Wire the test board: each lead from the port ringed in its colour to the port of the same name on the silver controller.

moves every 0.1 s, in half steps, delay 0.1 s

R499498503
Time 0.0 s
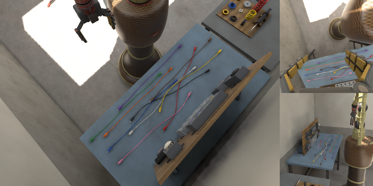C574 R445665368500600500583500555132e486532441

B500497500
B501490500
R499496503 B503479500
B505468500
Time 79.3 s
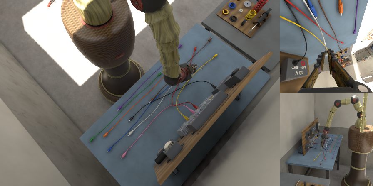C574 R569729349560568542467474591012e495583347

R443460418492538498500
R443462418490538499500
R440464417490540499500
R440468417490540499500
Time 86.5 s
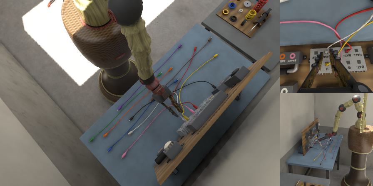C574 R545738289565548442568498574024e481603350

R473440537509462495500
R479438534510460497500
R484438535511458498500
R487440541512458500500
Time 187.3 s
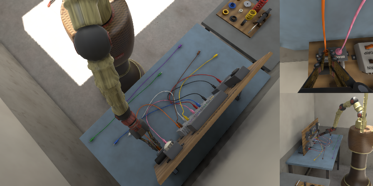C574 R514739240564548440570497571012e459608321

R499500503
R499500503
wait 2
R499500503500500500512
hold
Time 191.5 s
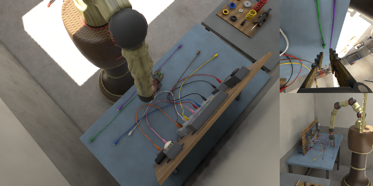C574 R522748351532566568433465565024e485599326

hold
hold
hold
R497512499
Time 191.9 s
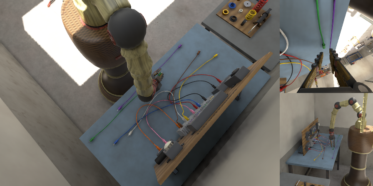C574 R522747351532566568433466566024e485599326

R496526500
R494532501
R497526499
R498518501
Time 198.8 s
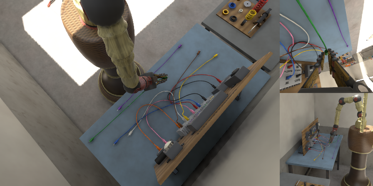C574 R528731335565569533478476594012e471581336

R535452453491538496500
R535454453490538499500
R536456452491538501500
R538460451491538501500
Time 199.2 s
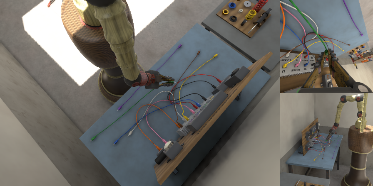C574 R536722326571570510503482598012e471573344

R540464450491538501500
R542468449491538501500
R542484446491538501500
R541504447489540502500
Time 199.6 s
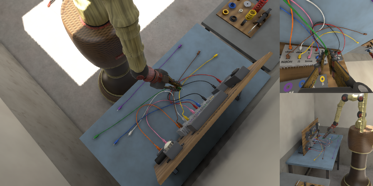C574 R545717315570570488529488595012e474570353

R532532457490540503500
R525552468490540503500
R517566478491538505500e548566518
R513568478491538505500
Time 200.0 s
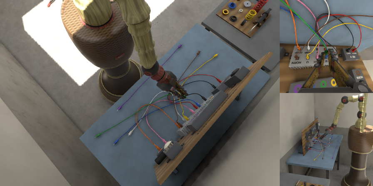C574 R552726308562570466553494584012e481579359

R515564467493534504500e566562493
R519556454493530504500
R519544442
R517532443498508501500
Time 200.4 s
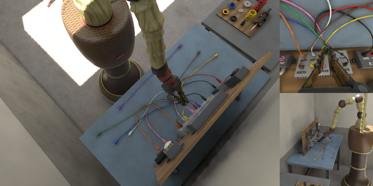C574 R556738300552570452569499572012e491591357

R508514463
hold
R497496499
hold
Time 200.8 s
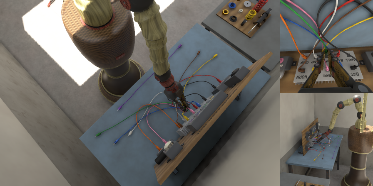C574 R557740295552570451570498572012e492593354

hold
R506496491
R515496486502502499500
R517496482
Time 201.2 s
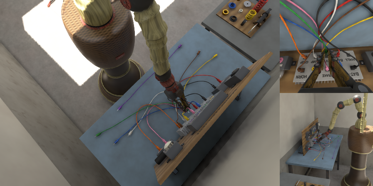C574 R559740294552570451570498571012e493594353

R515496486
R512494486
R512494488
hold
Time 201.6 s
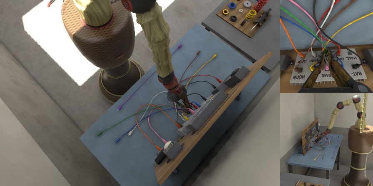C574 R562740291551571451570498571012e494594353

hold
hold
R501496495487500487500
R500496496477500474500
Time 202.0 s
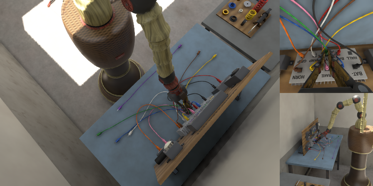C574 R562740291553569450570498571012e494595353

R500496496471500468500
R501492495472502470500
R508488490481502481500
R514484485
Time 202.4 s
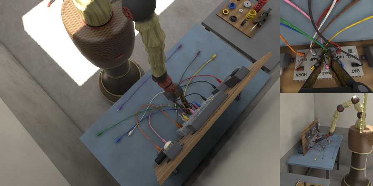C574 R561740291563550441570496571012e493604353

R517484482
R517488482
R517492482
R516494483
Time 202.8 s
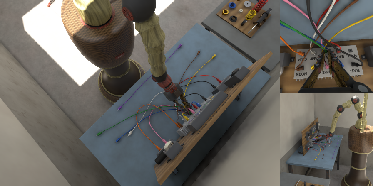C574 R562740291563550440570497571012e494606353

R511494487
R504496495
R498496501
R495498503
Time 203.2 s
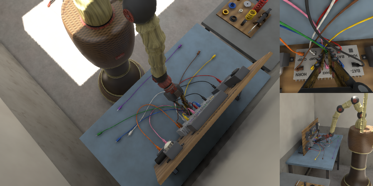C574 R562741290563549440570497571012e494607353

hold
R495498503
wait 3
R495496503500500500512
hold
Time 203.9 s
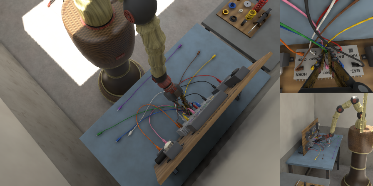C574 R562741290564548439570496571012e494607353

hold
hold
hold
hold
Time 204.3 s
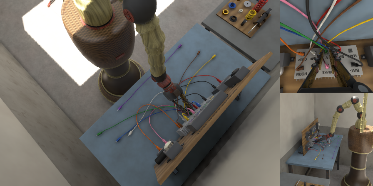C574 R562741291564548440570497571024e494607353

R495496503
R477494521
R457486540500498500500
R441470561501492497500
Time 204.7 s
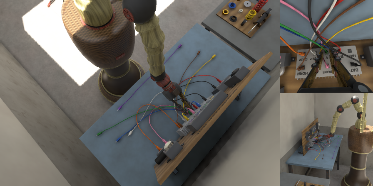C574 R558740295564548440570497571024e492605355

R439452572502484496500
R450432572505474497500
R467418565505464497500
R482414563507458496500
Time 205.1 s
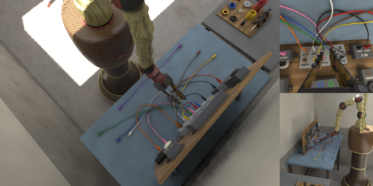C574 R548728308573549452558493581024e482591356

R489424570510458497500
R499444583509458499500
R502472597509458499500
R506494602509456499500
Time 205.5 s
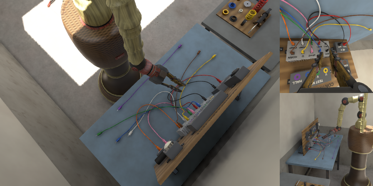C574 R547717324583550477533488594024e475580357

R507508604510456501500
R507514601509458504500
R507518601509458504500
R506518602509458506500
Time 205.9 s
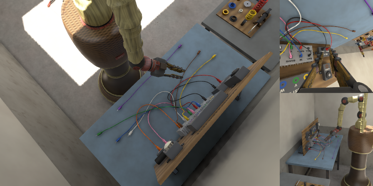C574 R549720344585553504506483598024e478580355

R506520602509456506500
R509518600507456508500
R509520600507458508500
R511516599506458510500
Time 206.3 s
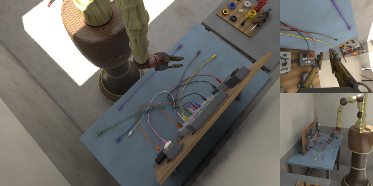C574 R551725364577557530480478595024e484582356

R509518600506458510500
R511518599505458511500
R511520599505458511500
R511524596502458511500
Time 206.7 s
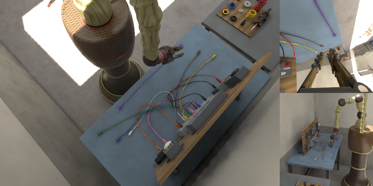C574 R553729384561561551456472585024e495584360

R513532590502460511500
R516546581500460512500
R520556567500460512500
R520564549499468510500
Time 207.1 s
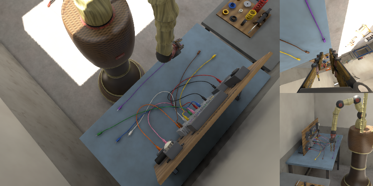C574 R556738400539565565437468570024e508591365

R518560529500478507500
R508538514499488503500
R500512504
hold
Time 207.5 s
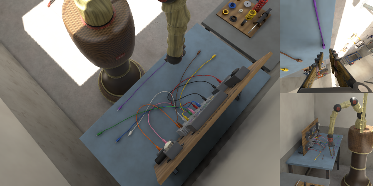C574 R559747404529566569430465563024e515599367

hold
hold
hold
R501514502
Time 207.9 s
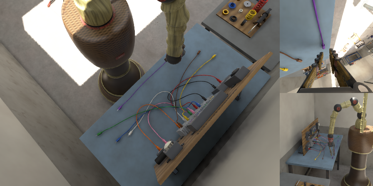C574 R559747404530566569431466563024e515599367

R499528503
R498532504
R498526501
R497518499
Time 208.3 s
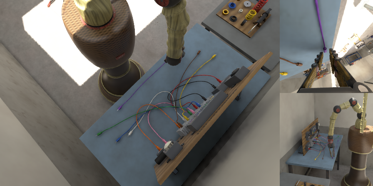C574 R559753404530566569430466563024e517605366

R497512499500500500476
R497506499
R497506502
R495506503498500501500
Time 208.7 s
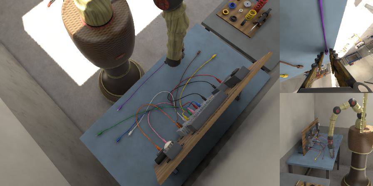C574 R560755404530566569430466563023e517607366

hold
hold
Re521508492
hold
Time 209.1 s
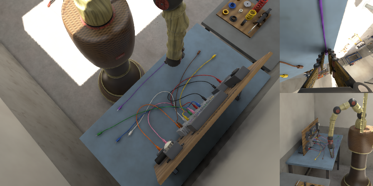C574 R560755404530566569430466563013e518607366

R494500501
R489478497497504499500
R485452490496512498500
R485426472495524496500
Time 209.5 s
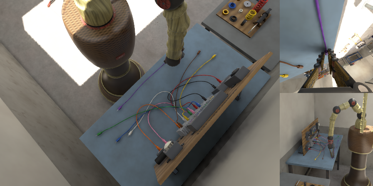C574 R559752403533567567433467566012e516602366

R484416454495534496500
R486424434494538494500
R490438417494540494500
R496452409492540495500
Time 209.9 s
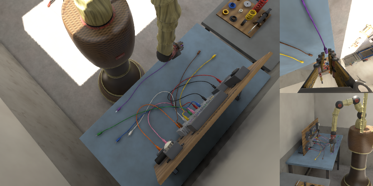C574 R556737391551568554450472582011e504587363

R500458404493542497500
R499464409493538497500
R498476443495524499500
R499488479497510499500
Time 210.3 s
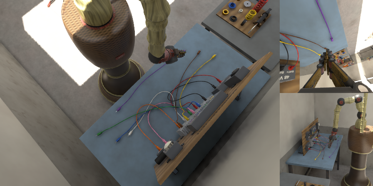C574 R556730374563568537471476593000e496580360

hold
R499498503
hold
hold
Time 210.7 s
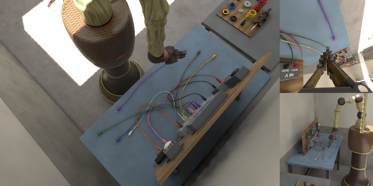C574 R557730374563569536472477593000e496580360

R502508515503494501524
R508522533505488501500
R517538551507480503500
R523544556508476502500
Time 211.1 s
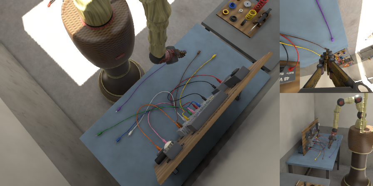C574 R558735379559568543466474590000e501584361

R524548563509474504500
R521546562509476504500
R516538553507480503500
R512530542505484501500
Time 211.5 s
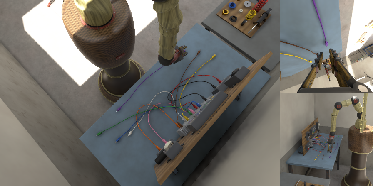C574 R563745391549567556452467582024e511595362

R506514525503490501500
hold
hold
hold
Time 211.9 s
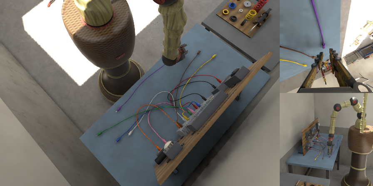C574 R564747394546567559449466579024e513598363

hold
hold
R498514501
R498528501
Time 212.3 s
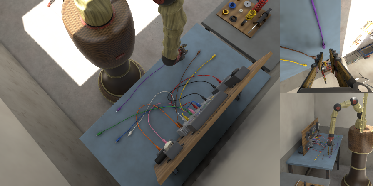C574 R565748394546567558449466579024e513599363

R497534502
R497524499
R497518499
R496512500500500500476
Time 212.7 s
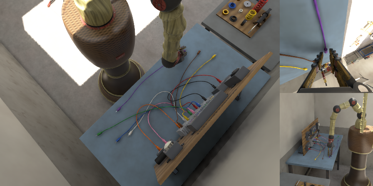C574 R564754394546566559449466579024e515604362

R498508501
R497506502
hold
hold
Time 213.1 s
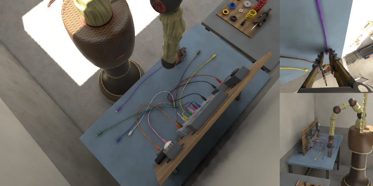C574 R565755394547566559449466579014e515606362

R495504503
hold
hold
R491480501497504499500
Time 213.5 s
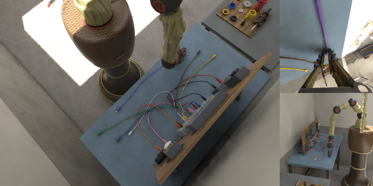C574 R565755394546566559449465579012e515606362

R485456495497510499500
R480426479495520496500
R476414461493530497500
R479418438492536495500e439424504
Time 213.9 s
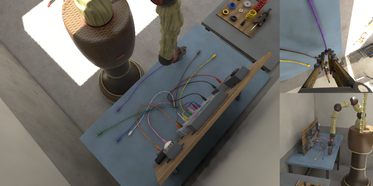C574 R562744390555567550459469586012e508593363

R485430420491538496500
R491444407491538496500
R493450404492538498500
R495454403490540499500
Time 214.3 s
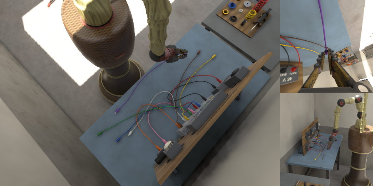C574 R560732373567568530482475595012e497581362

R493454404490540499500
R493452404488540500500
R492452402489540502500
R494456401489540502500
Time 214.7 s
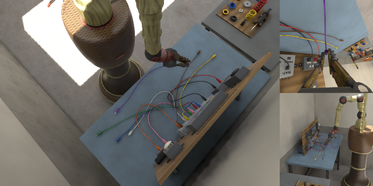C574 R559723353572569507509482598012e489573363

R494460398489540502500
R496466397489540502500
R498476396490540503500
R500498400490540503500
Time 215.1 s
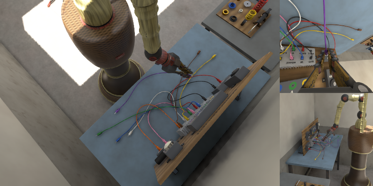C574 R558717333570570483535488593012e485568365

R503522405489540505500
R511558430490540506500
R525582457490540506500
R544590476491536505500
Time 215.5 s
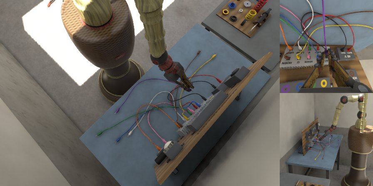C574 R560724319561570464556494583012e488574364

R559578481491530505500
R564556482495518503500
R559534485498508501500
R536514490
